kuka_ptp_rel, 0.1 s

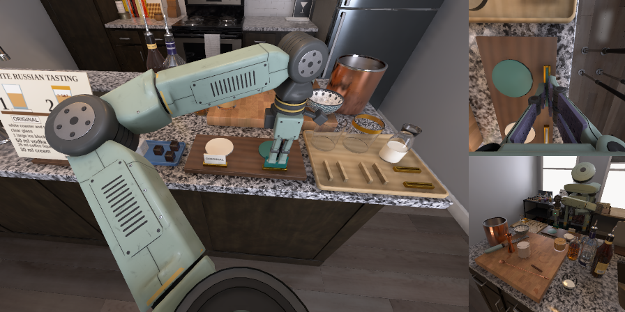R joints -52 108 67 118 63 100 18, 600 -76 73, 1 0 -100, -100 -1 -1, 3. Torso joints 609. Base. Head 5 45. Camera 237 7 427, 71 6 -71, 9 -100 0

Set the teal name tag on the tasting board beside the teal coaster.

PTP_REL {A1 0.10, A2 -0.07, A3 0.19, A4 0.19, A5 0.15, A6 -0.19, A7 -0.18}
GRIP(0.0)
